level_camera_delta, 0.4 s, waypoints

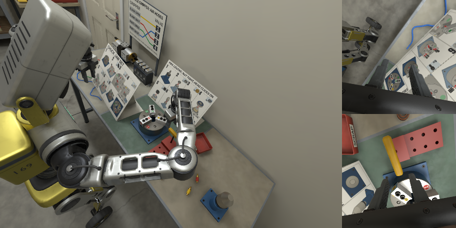R 144 638 469, 0 100 0, -80 0 -60, 40. L -324 608 687, 0 100 0, 41 0 91, 43. Base. Camera 820, 17 75 63, 98 -21 0

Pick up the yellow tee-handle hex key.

R526506469500489500500 L500500500 B500500500
